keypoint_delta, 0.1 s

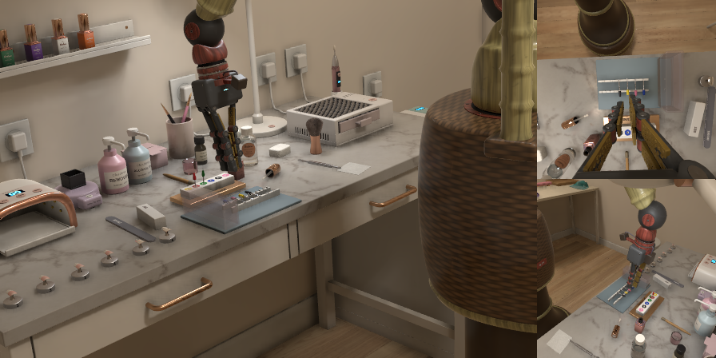R -119 585 1757, 12 99 -11, -73 1 -68, 11. Camera 676, -3 34 94, 100 7 0

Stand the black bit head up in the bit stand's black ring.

R499516516528490468528490468
